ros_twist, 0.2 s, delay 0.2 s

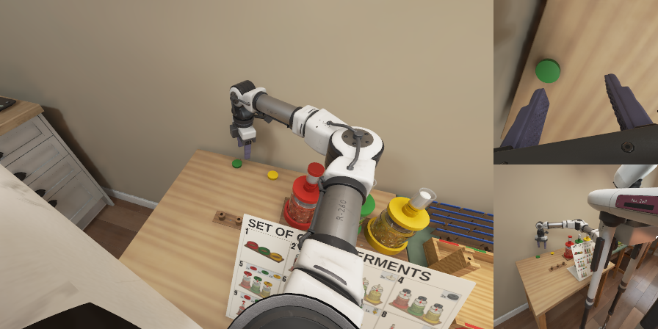R 740 352 130, 0 0 -100, -62 -78 0, 60. Base. Camera 239 41 670, 59 35 -73, 51 -86 0

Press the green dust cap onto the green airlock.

twist: {linear: {x: 0.029, y: 0.067, z: -0.115}, angular: {x: 0.00, y: 0.00, z: 0.20}}
gripper: {position: 0.060}
cmd_vel: {linear: {x: 0.000, y: 0.000}, angular: {z: 0.00}}
